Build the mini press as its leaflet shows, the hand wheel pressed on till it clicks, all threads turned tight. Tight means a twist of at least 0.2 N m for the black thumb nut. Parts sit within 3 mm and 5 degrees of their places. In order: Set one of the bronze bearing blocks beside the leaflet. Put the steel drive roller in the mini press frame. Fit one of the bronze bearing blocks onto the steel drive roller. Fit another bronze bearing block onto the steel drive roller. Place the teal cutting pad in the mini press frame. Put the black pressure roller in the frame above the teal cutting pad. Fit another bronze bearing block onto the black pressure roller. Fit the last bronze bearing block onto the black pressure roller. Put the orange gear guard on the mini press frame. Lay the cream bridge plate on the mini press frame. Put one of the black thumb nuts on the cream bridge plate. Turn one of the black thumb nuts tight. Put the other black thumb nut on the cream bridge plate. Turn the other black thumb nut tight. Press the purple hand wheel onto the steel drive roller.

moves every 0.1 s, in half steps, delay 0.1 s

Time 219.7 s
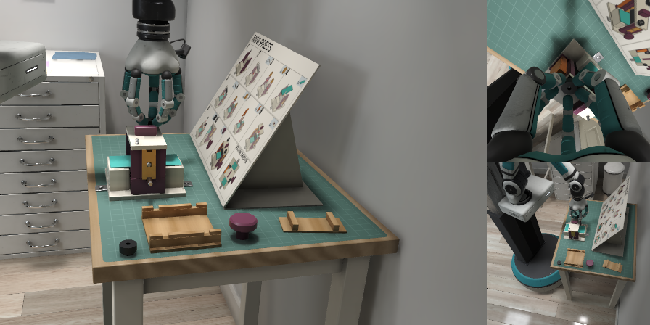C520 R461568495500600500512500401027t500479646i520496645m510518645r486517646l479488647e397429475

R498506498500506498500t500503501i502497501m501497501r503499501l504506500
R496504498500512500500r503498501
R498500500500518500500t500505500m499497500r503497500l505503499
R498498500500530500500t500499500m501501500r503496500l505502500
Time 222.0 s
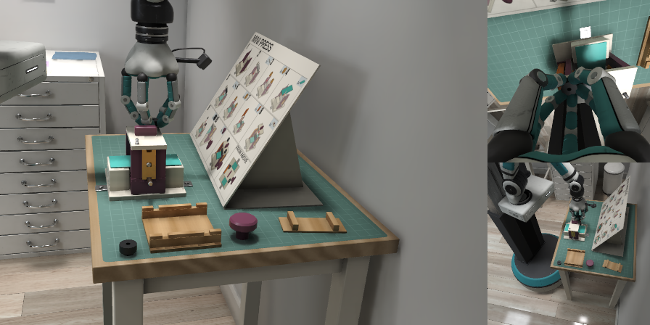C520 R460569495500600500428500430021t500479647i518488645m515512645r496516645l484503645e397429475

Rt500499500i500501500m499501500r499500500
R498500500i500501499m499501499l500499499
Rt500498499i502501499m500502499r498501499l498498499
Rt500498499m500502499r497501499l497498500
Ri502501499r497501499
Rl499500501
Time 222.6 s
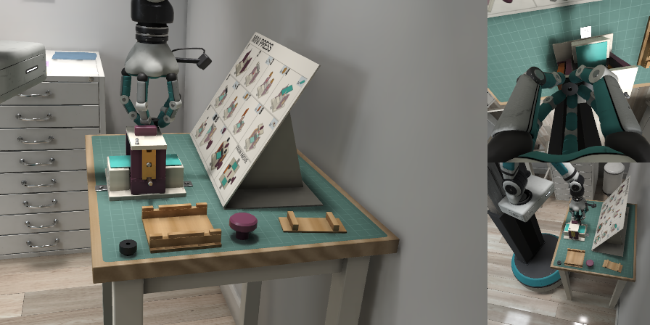C520 R460569495500600500428500430025t500477646i520488644m515514645r494517644l482502645e397429475

Rt500501500i501500500r500501500
Ri500500501r501500501
hold
R502496498t500500501i500501501m499501501r497501501l498496500
R504494498i501503501m499502501r495502501l496494501
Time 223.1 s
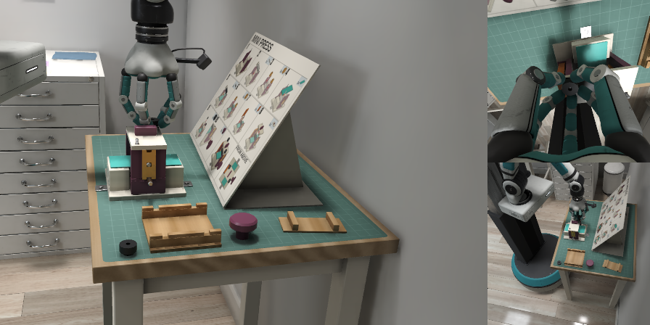C520 R460569495500600500428500430026t500477646i521488645m515515645r494517645l481502645e397429475

R502492498m499503501r494502501l496493501
R498492498i500503501r496501501
R498494498m500502501r497500501l499497501
hold
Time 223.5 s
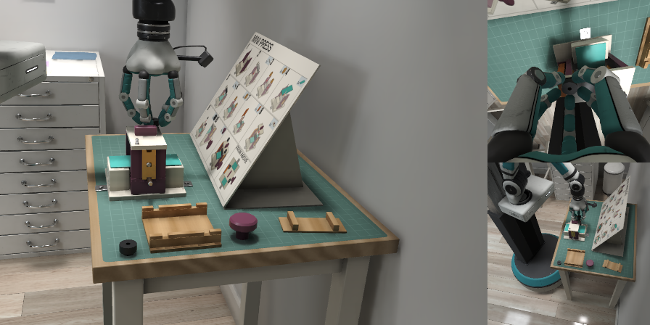C520 R461568495500600500428500430030t500477647i522492646m514518646r488519647l478494647e397429475

Ri500501500l500498500
Rm500501500r499500500
hold
R498500498500498500500
R498500498500494500500
R498500498500488500500
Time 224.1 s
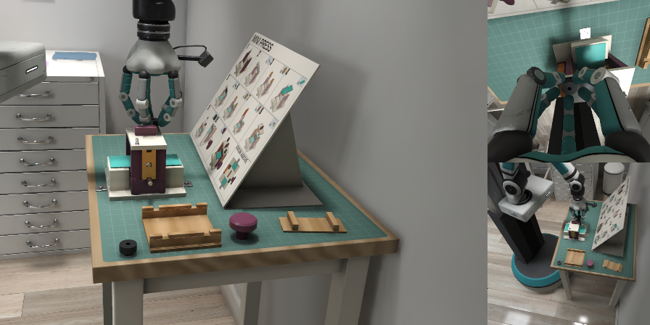C520 R461568495500600500430500429031t500477647i522493646m514519646r486519647l478493646e397429475

R498500498502476500500
R498498498502446500500
R498498498500420500500
R498498498500410500500
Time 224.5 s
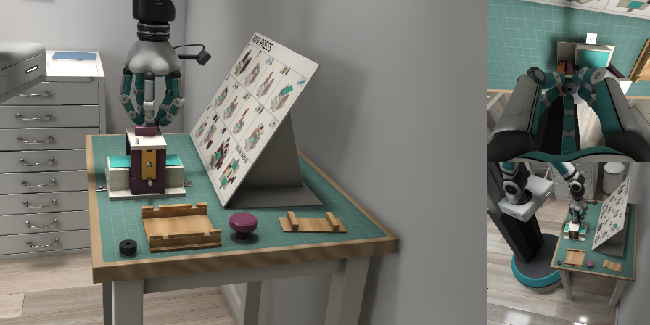C520 R461568495500600500461500408031t500477647i522493646m514519646r486519647l478493646e397429475

R498498500500410500500
R500498498500410500500
R500500498500408500500
R498500498502408500500
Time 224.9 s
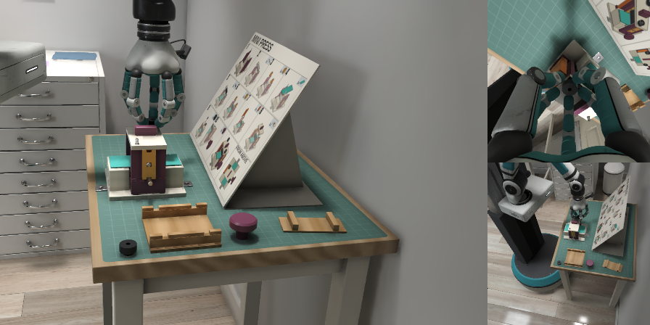C520 R461568495500600500528500404031t500477647i522493646m514519646r486519647l478493646e397429475

R498498498502410500500
R498498498500410500500
R498498498500420500500
R498498498500454500500
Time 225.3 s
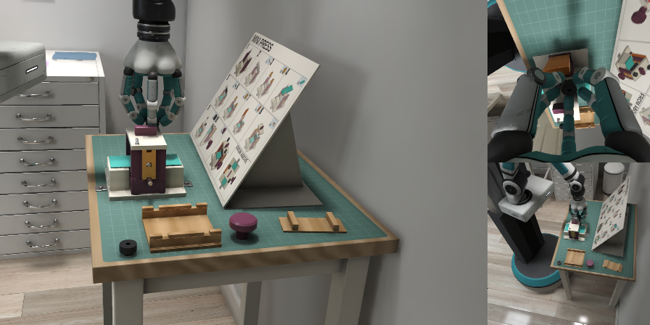C520 R461568495500600500581500441031t500477647i522493646m514519646r486519647l478493646e397429475

hold
hold
R498502500t500502499r500499500
R498504500500504500500t500505499i497501500m498497500r503496500l504501500
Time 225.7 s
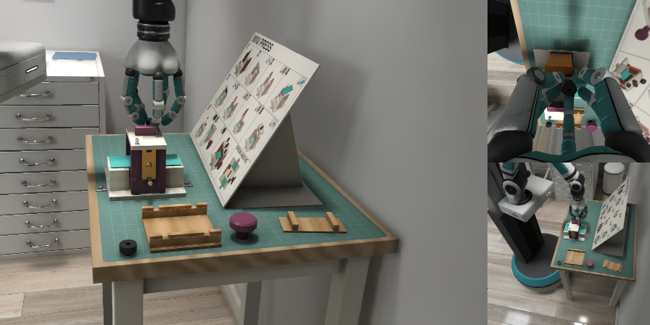C520 R461568495500600500584500446031t500477647i522493646m514519646r486519647l478493646e397429475

R498502498500512500500t500506500i496502500m497497500
R500500498500520500500m497497500r503496500l505501500
R498500498500532500500t500504500i496502500m497496500r500500499l505502500
R498500498500546500500t500500499i496501500m497496500l505502500
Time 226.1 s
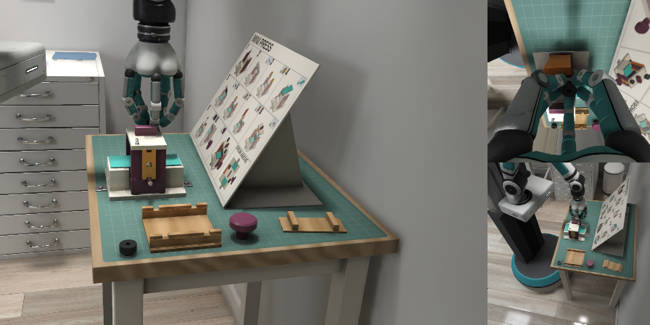C520 R461569495499600499575500434023t500482647i518494646m512516647r488517647l482494647e398429475

R498500498500552500500t500499499i496501500m500500499l500500499
R498500498500552500500t500511495i487505493m490489492r510486492l514503492
R498500498500552500500t500521488i474510481m482478481r518475482l528507480
R498498498500554500500t500524485i470512475m479474476r520472477l533508475
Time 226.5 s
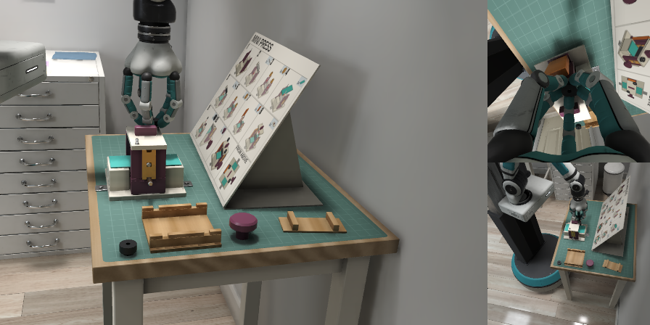C520 R461569495499600500544500410019t500485646i515492646m513513646r490516646l483497646e398429475

R498498498500554498500t500525483i469515473m476473473r519470474l535507473
R500498498500552498500t500525482i469517472m473474471r517468472l535505472
R502496498500552500500i470519472m470476471r514467473l533504474
R502496496500552500500i471521473m467478471r512465473l532501475
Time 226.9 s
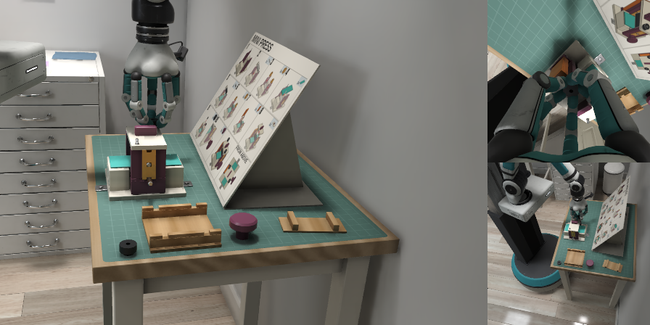C520 R460569495499600500506500400020t500486645i512487645m519508645r498518644l487501644e398429475

R504496496500540498500i472523474r509464474l532498476
R504496496500526498500t501525482i474525474m464482472r507463473l532495476
R502494496500520500500t501525482i475526475m464483473r506462473l533492476
R500494496500518500500t501525482i475527475m464485474r505461473l535491475
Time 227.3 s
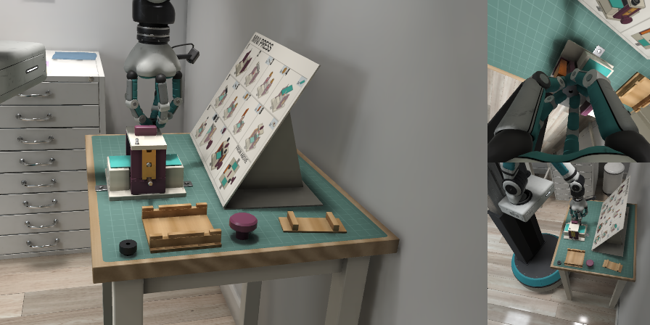C520 R461569495499600500483500401019t500486645i511487644m519506644r499519644l486503644e398429475

R500494496500518500500t502525482i476527475m463486474r504460473l535489474
R500494496500518498500t502526482i476528475r503460472l536488474
R498494496500518498500t502526482i478529476m462488474r502459472l537487474
R498498498500494500500t502526481i479530476m462489474l537485473
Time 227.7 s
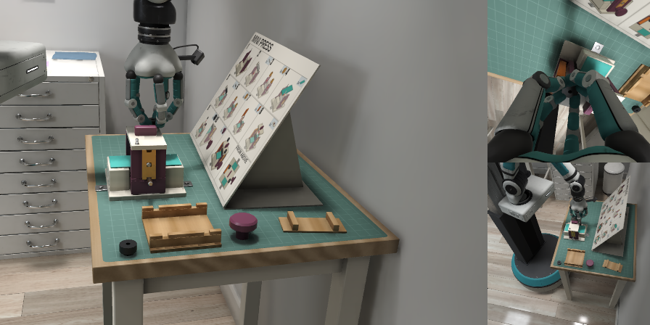C520 R461569495500600501471500404018t500486645i510488644m518504644r500519644l485503644e398429475

Rt502526481i480531476m461490474r500457471l538484473
Rt503526481i480532476m460491474l538483472
Rt503526481i481533476r500456470l538482472
Rt503526481m459492474l539480472
Rt501514491i485516487m476490485r506473483l525492486
Rt500501500i499500500m500499500r500499500l501500500
Rt500499500i501500500m501500500r500501500l500501500
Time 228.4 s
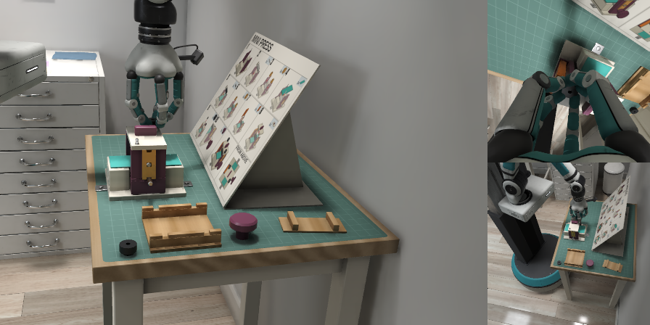C520 R461569495499600500477500403020t500485646i510486644m519505644r500519644l484501645e398429475

Rm500501500l499501500
Rt500500499i501502499m499501499r498500500
Rt500500499m499502499l499499499
Rt500496499i503500499m500504499r496502500l496498499
Ri502500500m500505500r496503500l496497500
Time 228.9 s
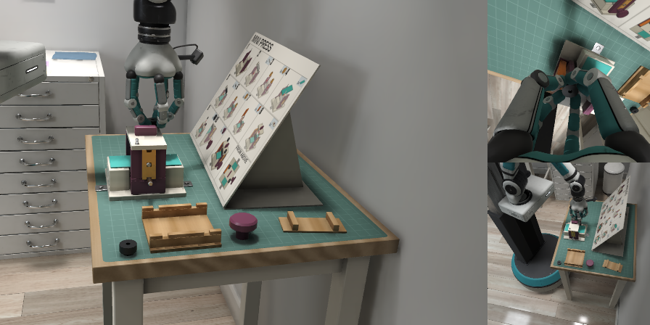C520 R461569495499600500477500403024t500483646i513486644m521506644r499521645l482502645e398429475

Rt500498500r496503500l497498500
Rr499501500
Rm501500500r501499500
Rt500498501i504503501m497503502r497497501l500497501
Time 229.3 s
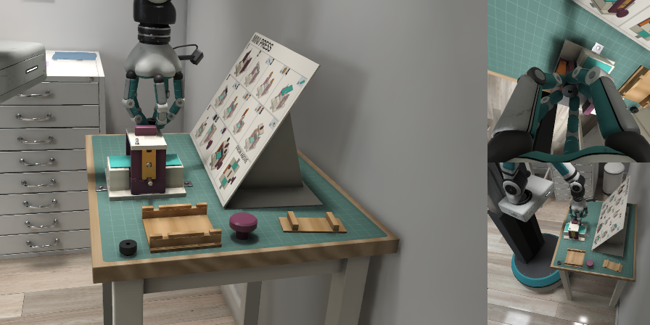C520 R461569495499600500477500403029t500480645i515486644m521510644r495523644l479500645e398429475

R498496498t500497501i505505502m495506502r494496502l499495502
R498494496500500498500i506505502m494507502r493497502l499494502
R498492494m496505501r495498501
R498492496i503502501m498503501r497499501
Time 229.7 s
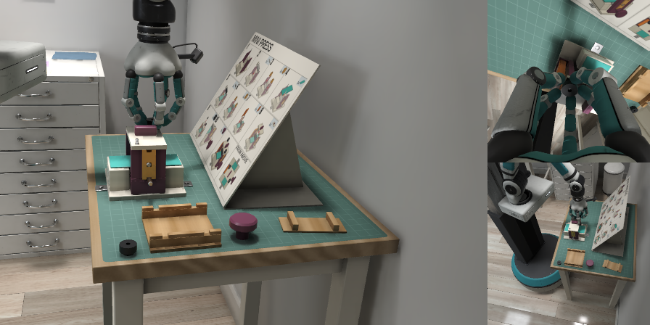C520 R461569495500600500477500403029t500478646i520491646m515517646r489520646l478494646e397429475

R498492498t500499500l499498500
Rr498500500
Rm500501500l500499500
hold
hold
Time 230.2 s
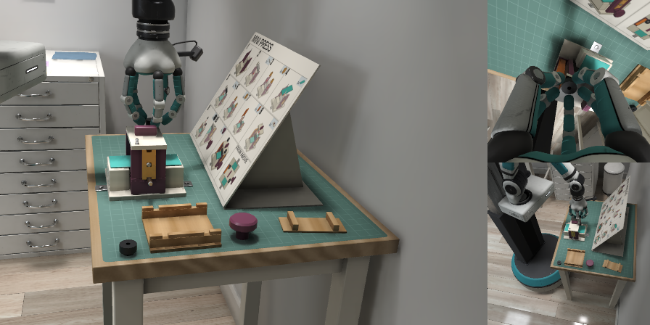C520 R461568495500600500477500403031t500477646i522493647m514519647r486519647l478493646e396429475

R498500498500498500500
R498500498500494500500
R498500498500490500500
R498500498500478500500
R498500498500448498500
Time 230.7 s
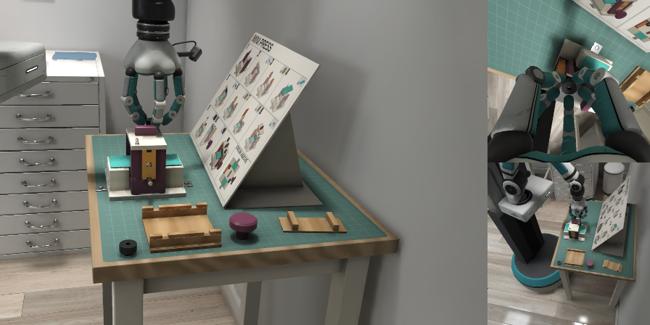C520 R461568495500600500483500402031t500477646i522493647m514519647r486519647l478493646e397429475

R500498498500416498500
R500498498500402500500
R500498498500400500500
R498498498500400500500
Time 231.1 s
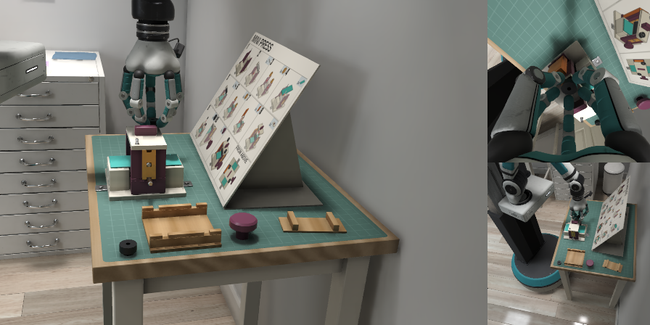C520 R461568495500600500543500410031t500477646i522493647m514519647r486519647l478493646e397429475

R498498498500406500500
R498498500500442500500
R498498500500480500500
hold
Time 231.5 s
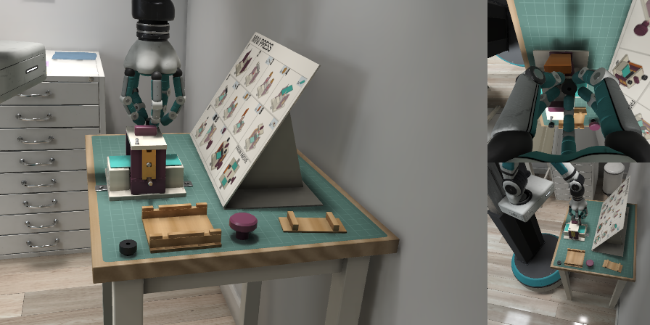C520 R461568495500600500583500445031t500477646i522493647m514519647r486519647l478493646e397429475

hold
R498502498500502500500t500503500i496501500m498497500r502497500l503501500
R498504498500506500500t500504500i495502500m497496500r503496500l504501500
R498504498500510500500t500504500i495502500m497496500r503496500l505502500
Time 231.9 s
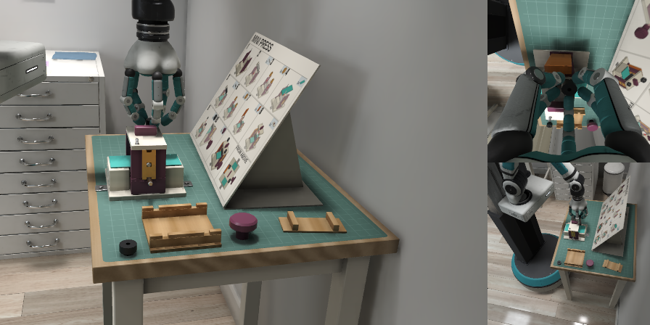C520 R461569495500600500583500444027t500479646i520493647m513517647r487517647l480493647e397429475

R498500498500518500500t500504501i495502500m497496500r503496500l505502500
R498498498500532500500t500504501i499501500m499500500r500500499l505502500
R498500498500546500500t500499500r500500499l505502500
R498500498500552500500t500506496i490505494m493492495r505491495l509502495
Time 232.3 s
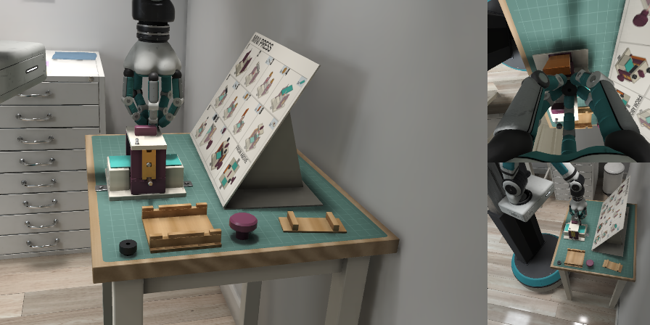C520 R461569495500600500568500426024t500482648i518493648m513516647r488517647l483496648e397429475

R500500498500552500500t500516490i476510484m484479485r514479486l522505485
R500500498500552500500t500525484i465514472m477470473r521471475l533508473
R500498498500554498500t500525483i464516469m475470470r521470472l536507470
R500498498500554498500i466519470m474473471r519470473l536504472
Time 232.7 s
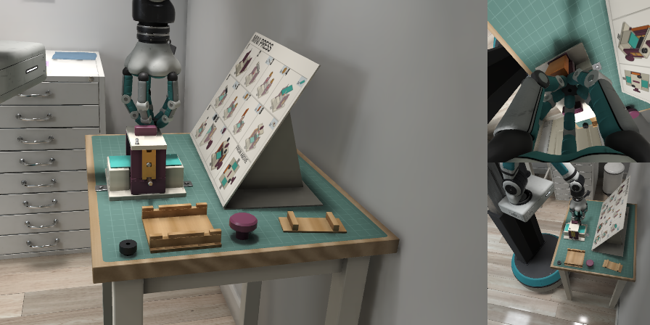C520 R460569495500600500534500406018t500484645i513488646m515511646r493515645l485501645e397429475

R500496498502552500500i467521471m471475471r516469474l535500474
R502496498502552500500i468524470m468477470r513468474l533497475
R504496498500552500500i469526470m465478470r511467474l533493476
R506496498498540498500i470528471m463480471r508466475l533491476
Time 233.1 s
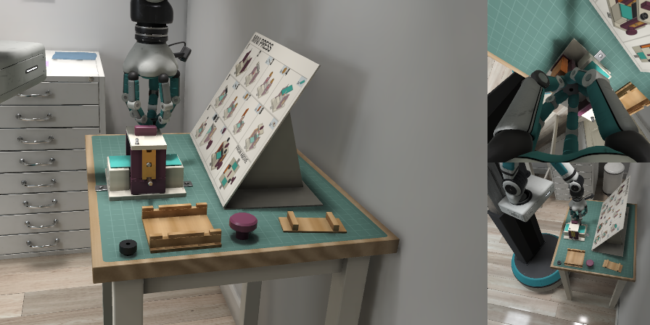C520 R460569495500600500496500400020t500484645i512485645m521507645r500517644l488503644e397429475

R500498498500490500500t501524483i471529471m461482470r506464474l533490476
Rt501524483i472530472m460482470r504462474
Rt501523483i472530471m459482469r504462472
Rt502523484i473531471m459482469r504462473l531498475
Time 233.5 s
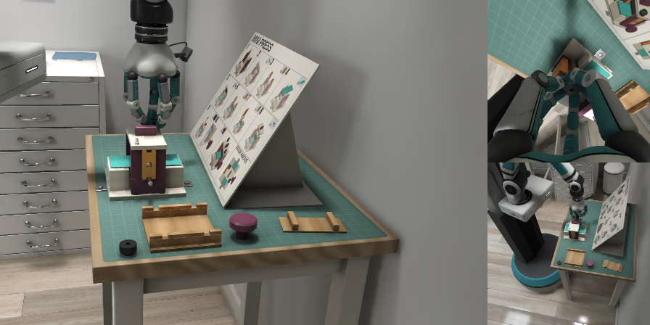C520 R460569495500600500502500400020t500485645i512486646m520508646r499517644l489496644e397429475

Rt502523484i473532471m459483469
Rt501517489i476524479m468483477r506470480l524501483
Rt500505497i493506496m491494496r502491496l508500496
Rt500499500i500499500m501500500r501500500l500499500
Rr499500500l500499500
Rt500500499i500501500m499501500r499500500l500499500
Rt500500499i500502499r498500499l500499499
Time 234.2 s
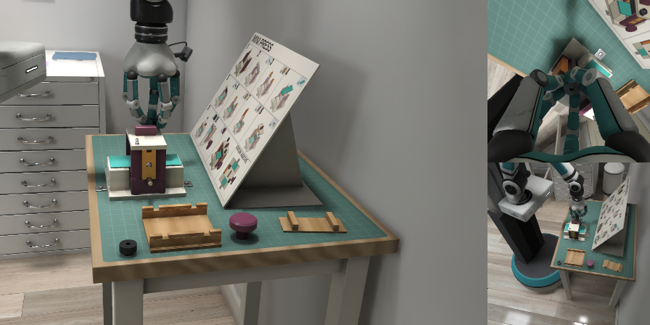C520 R460569495500600500501500400025t500482646i514483646m523508646r499519645l487496645e397429475

Rt500498499i502501499m500503499r497502499l498498499
Ri503501499m501504499r496502499l497498499
Rm501505500r496502500
Rt500501500m501503500r499501500
